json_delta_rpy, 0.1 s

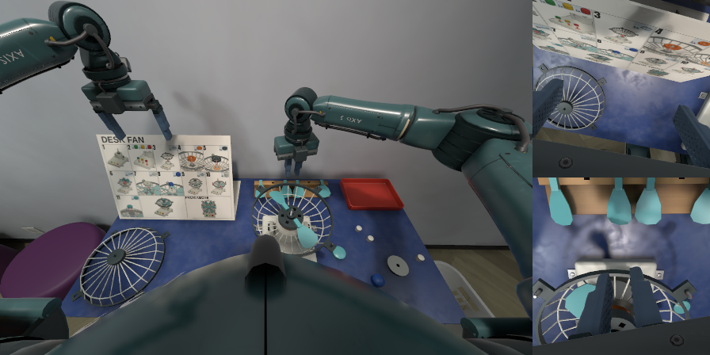R 489 -82 991, -3 -1 -100, 23 -97 0, 19. L 490 309 1127, -1 1 -100, -1 -100 -1, 110. Base. Head 0 48. Camera 108 0 1387, 67 0 -74, 0 -100 0

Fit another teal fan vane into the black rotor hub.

{"right": {"position": {"x": 17.5, "y": 0.4, "z": -19.4}, "rotation": {"roll": 0.2, "pitch": -0.2, "yaw": -2.5}}}
